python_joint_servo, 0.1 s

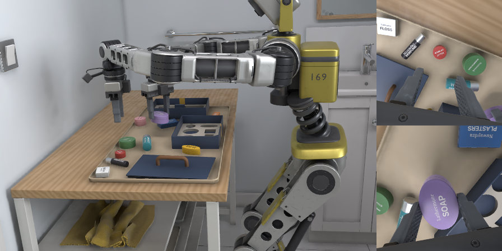R joints 85 14 -83 81 -97 95 -76, 478 -23 93, 1 0 -100, -61 -79 0, 55. L joints 97 30 -92 71 -84 93 -125, 544 180 144, -1 0 -100, 24 -97 0, 50. Torso joints 352. Base. Camera -18 1411 534, 25 -92 -31, -97 -25 -5
right.servo_j([1.476, 0.251, -1.450, 1.415, -1.686, 1.652, -1.334])
right.gripper.move(0.055)
left.servo_j([1.691, 0.524, -1.612, 1.241, -1.472, 1.628, -2.179])
left.gripper.move(0.050)
torso.move(0.352)
base.move(0.000, 0.000, 0.000)

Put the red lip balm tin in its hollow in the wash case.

right.servo_j([1.453, 0.236, -1.443, 1.600, -1.685, 1.681, -0.765])
right.gripper.move(0.051)
left.servo_j([1.608, 0.518, -1.639, 1.218, -1.525, 1.535, -2.167])
